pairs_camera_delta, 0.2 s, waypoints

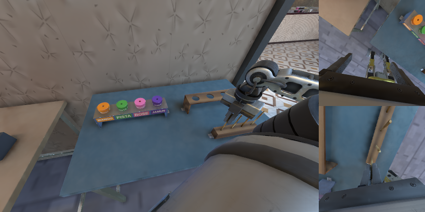R 282 56 464, 0 70 72, 66 54 -53, 5. L -336 49 152, 0 70 72, 82 -41 40, 110. Base. Head -35 46. Camera 494, 0 -70 -72

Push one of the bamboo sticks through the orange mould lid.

R: position x=-9 y=-21 z=-20 rotation rx=+0.0 ry=-0.1 rz=+0.1 grip=-5 | L: position x=+0 y=+0 z=+0 | base forward=+0 left=+0 turn_left=+0.0
